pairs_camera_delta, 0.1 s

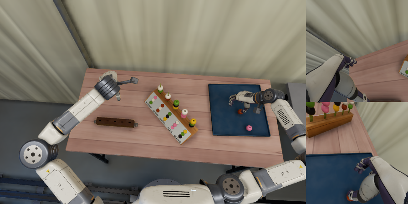R 473 29 1150, 0 54 84, -74 -57 36, 54, tips 15 12 124, 23 81 125, 6 82 125, -10 41 66, -21 39 59. L -172 -68 960, 2 41 91, 25 88 -40, 96, tips 15 12 123, 21 -106 124, 4 -106 125, -13 -107 122, -28 -104 102. Base. Camera 1151, -2 -41 -91

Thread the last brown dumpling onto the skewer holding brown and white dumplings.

R: position x=+32 y=+7 z=+14 rotation rx=+0.0 ry=+0.4 rz=+0.9 grip=-1 thumb thumb_x=+0 thumb_y=+0 thumb_z=-1 index index_x=+0 index_y=+0 index_z=+0 middle middle_x=+0 middle_y=+1 middle_z=+0 ring ring_x=+0 ring_y=+0 ring_z=+0 little little_x=+0 little_y=+0 little_z=-1 | L: position x=+0 y=+0 z=+0 | base forward=+0 left=+0 turn_left=+0.0
